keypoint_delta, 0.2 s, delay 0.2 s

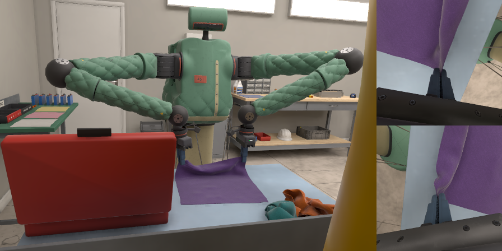R -12 432 1163, 10 99 7, 62 -1 -79, 3. L 271 432 1225, 0 100 0, -21 0 98, 2. Base. Camera 504, 1 22 97, 100 -4 0

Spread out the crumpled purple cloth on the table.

R501531533489502488487502498 L494531530501500496499500505 B500500500
